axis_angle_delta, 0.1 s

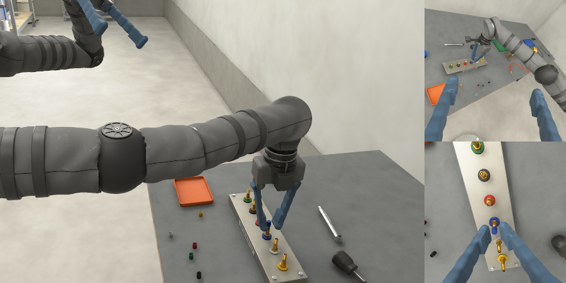R 700 -37 923, 1 1 -100, 100 8 1, 16. L 385 179 1274, 56 -64 -53, -53 -76 37, 124. Camera 467 -668 1469, 13 87 -47, 99 -12 5

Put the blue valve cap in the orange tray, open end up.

right position: -0.3 0.0 0.0; rotation: 0.01 0.01 -1.00 40.0
left position: 0.0 0.0 0.0
